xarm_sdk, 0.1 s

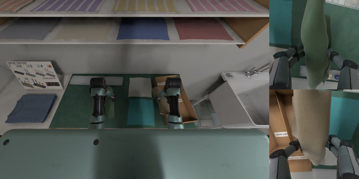R 407 -221 193, 0 1 -100, -12 99 1, 56, tips 0 -42 145, 12 30 147, -12 31 147. L 406 209 193, 0 0 -100, -12 99 0, 58, tips 0 43 145, 12 -35 147, -12 -31 147. Base. Head 0 60. Camera 119 -1 860, 49 0 -87, 0 -100 0
right.set_servo_cartesian([407.5, -221.4, 192.6, 179.7, 0.0, -173.2])
right.set_gripper_position(375)
right.move_thumb(0.0, -42.4, 145.3)
right.move_index(11.5, 29.8, 146.7)
right.move_middle(-11.5, 30.9, 146.9)
left.set_servo_cartesian([405.7, 208.6, 193.4, 179.8, -0.2, -173.2])
left.set_gripper_position(394)
left.move_thumb(0.0, 42.5, 145.3)
left.move_index(11.5, -35.0, 147.5)
left.move_middle(-11.5, -31.1, 146.9)
base.move(0.0, 0.0, 0.0)
head.move(0.0, 60.3)

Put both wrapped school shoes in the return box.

right.set_servo_cartesian([407.7, -219.8, 193.5, 179.7, 0.0, -173.2])
right.set_gripper_position(275)
right.move_thumb(0.0, -21.1, 141.5)
right.move_index(11.5, 12.3, 142.2)
right.move_middle(-11.5, 14.4, 142.9)
left.set_servo_cartesian([405.8, 210.1, 193.6, 179.8, -0.2, -173.2])
left.set_gripper_position(293)
left.move_thumb(0.0, 19.8, 141.4)
left.move_index(11.5, -15.2, 143.2)
left.move_middle(-11.5, -15.7, 143.1)
base.move(0.4, -4.5, 0.0)
head.move(-0.1, 60.3)
